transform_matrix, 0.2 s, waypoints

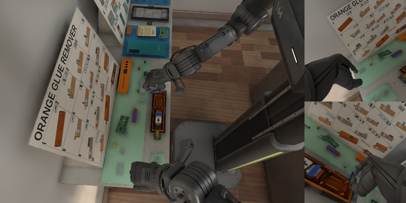R 374 -73 37, 1 5 -100, 99 -13 0, 1, tips 15 29 90, 15 47 92, 5 38 53, -9 35 47, -18 36 43. L 382 220 128, 1 -21 -98, -100 0 -1, 9, tips 12 -24 105, 13 -55 105, 6 -36 62, -8 -34 55, -18 -32 50. Base. Camera 369 298 687, 1 -45 -89, -100 -6 2
right matrix: 0.125 0.992 0.010 0.374 0.991 -0.125 0.049 -0.073 0.050 0.004 -0.999 0.037; gripper: 0.001; thumb: 0.015 0.029 0.090; index: 0.015 0.047 0.092; middle: 0.005 0.038 0.053; ring: -0.009 0.035 0.047; little: -0.018 0.036 0.043
left matrix: -0.003 -1.000 0.005 0.382 -0.978 0.002 -0.208 0.220 0.208 -0.006 -0.978 0.128; gripper: 0.009; thumb: 0.012 -0.024 0.105; index: 0.013 -0.055 0.105; middle: 0.006 -0.036 0.062; ring: -0.008 -0.034 0.055; little: -0.018 -0.032 0.050
base: 0.000 0.000 0.000

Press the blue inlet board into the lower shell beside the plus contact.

right matrix: 0.070 0.998 0.006 0.350 0.996 -0.070 0.049 -0.082 0.049 0.003 -0.999 0.034; thumb: 0.016 0.036 0.087; index: 0.016 0.040 0.088; middle: 0.005 0.038 0.052; little: -0.018 0.035 0.043
left matrix: -0.003 -1.000 0.005 0.382 -0.978 0.002 -0.207 0.220 0.207 -0.006 -0.978 0.128; gripper: 0.010; thumb: 0.012 -0.023 0.105; index: 0.012 -0.054 0.105; middle: 0.006 -0.036 0.061
